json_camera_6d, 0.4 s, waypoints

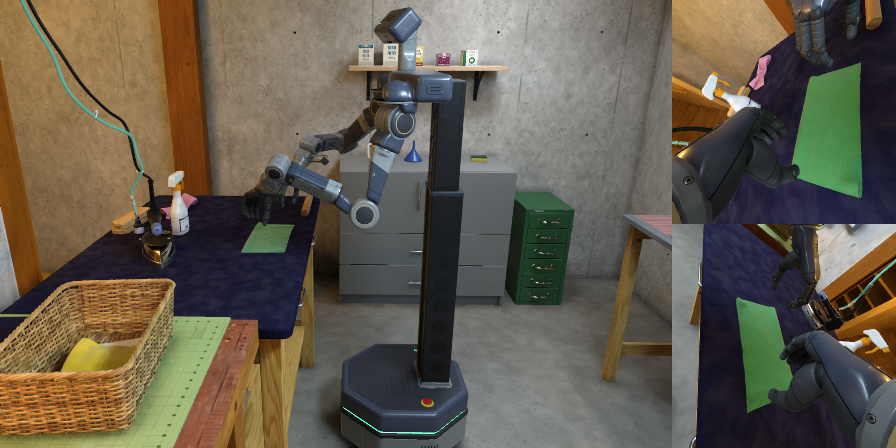R -180 -81 1958, -12 94 32, -63 17 -76, 50, tips 15 14 124, 21 79 125, 4 80 126, -12 80 122, -27 82 110. L -256 -19 1773, -12 94 32, 58 33 -75, 49, tips 15 -15 124, 21 -79 125, 4 -79 125, -13 -80 122, -27 -81 109. Base. Camera 1511, 0 -95 -32
{"right": {"position": [-0.180, -0.081, 1.958], "rotation": [0.767, 0.292, -0.572, -0.631, 0.175, -0.756], "gripper": 0.050, "thumb": [0.015, 0.014, 0.124], "index": [0.021, 0.079, 0.125], "middle": [0.004, 0.080, 0.126], "ring": [-0.012, 0.080, 0.122], "little": [-0.027, 0.082, 0.110]}, "left": {"position": [-0.256, -0.019, 1.773], "rotation": [0.806, -0.099, 0.583, 0.579, 0.331, -0.745], "gripper": 0.049, "thumb": [0.015, -0.015, 0.124], "index": [0.021, -0.079, 0.125], "middle": [0.004, -0.079, 0.125], "ring": [-0.013, -0.080, 0.122], "little": [-0.027, -0.081, 0.109]}, "base": [0.000, 0.000, 0.000]}

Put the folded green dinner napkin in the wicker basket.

{"right": {"position": [-0.193, -0.058, 1.913], "rotation": [0.968, 0.110, -0.226, -0.249, 0.298, -0.922], "gripper": 0.051, "thumb": [0.015, 0.014, 0.124], "index": [0.021, 0.079, 0.125], "middle": [0.004, 0.080, 0.126], "ring": [-0.012, 0.080, 0.122], "little": [-0.027, 0.081, 0.110]}, "left": {"position": [-0.288, -0.028, 1.826], "rotation": [0.982, -0.025, 0.185, 0.184, 0.317, -0.930], "gripper": 0.050, "thumb": [0.015, -0.014, 0.124], "index": [0.021, -0.079, 0.125], "middle": [0.004, -0.079, 0.125], "ring": [-0.013, -0.080, 0.122], "little": [-0.027, -0.081, 0.109]}, "base": [0.000, 0.000, 0.000]}
